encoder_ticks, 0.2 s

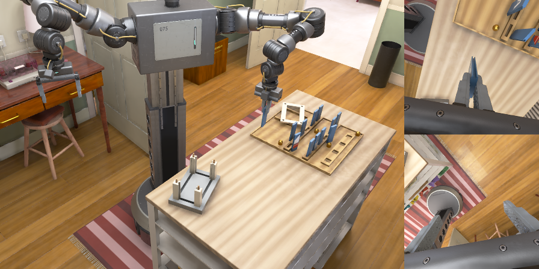R joints -2 127 3 123 -68 31 130, 344 -506 446, 0 0 -100, 0 -100 0, 110. L joints 105 51 -117 131 -73 -3 114, 396 327 247, 0 0 -100, 80 60 0, 8. Torso joints 913. Base. Camera 1561 -447 1141, -74 30 -61, 35 94 3
2027,3493,2080,3444,1272,2396,3531,110,3242,2630,718,3540,1223,2015,3349,8,913,0,0,2048

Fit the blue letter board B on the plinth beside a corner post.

2027,3492,2079,3444,1272,2396,3530,110,3225,2514,744,3528,1233,2023,3478,0,913,0,0,2048
